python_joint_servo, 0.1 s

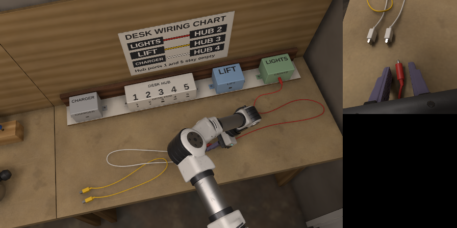R joints -11 97 124 93 95 101 -167, 704 -87 15, 5 73 -69, 100 -6 0, 31. Torso joints 645. Base. Camera 315 139 1180, 44 -11 -89, -35 -93 -6
arm.servo_j([-0.184, 1.688, 2.169, 1.621, 1.660, 1.763, -2.918])
arm.gripper.move(0.031)
torso.move(0.645)
base.move(0.000, 0.000, 0.000)

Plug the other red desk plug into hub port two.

arm.servo_j([-0.187, 1.680, 2.174, 1.620, 1.668, 1.747, -2.922])
arm.gripper.move(0.000)
